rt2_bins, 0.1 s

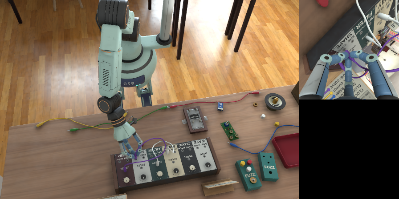R 531 -56 96, 62 28 -73, 66 30 68, 6, tips 0 -10 145, 11 4 144, -11 4 144. Base. Camera 1058 -99 1199, -58 12 -80, 18 98 1

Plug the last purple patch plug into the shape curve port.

0 128 128 126 128 128 128 255 128 129 128 127 128 127 129 127 127 128 128 128
